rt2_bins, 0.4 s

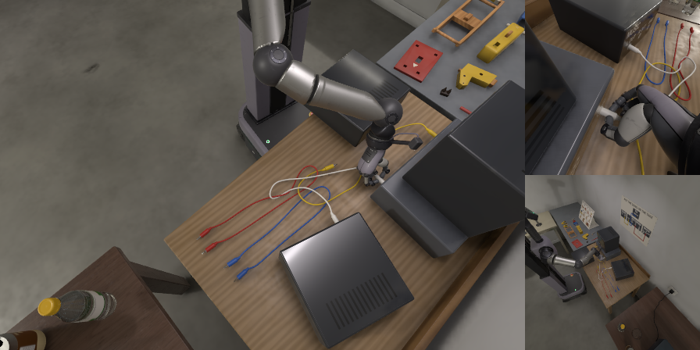R 611 -142 805, 51 32 -80, 0 -93 -37, 2, tips 13 28 90, 15 47 92, 6 38 52, -9 36 47. Base. Camera 697 -574 1560, -34 21 -92, 55 83 -2

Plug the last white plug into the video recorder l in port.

0 124 127 138 128 128 128 239 128 126 128 128 132 128 128 128 128 128 128 128 128 128 128
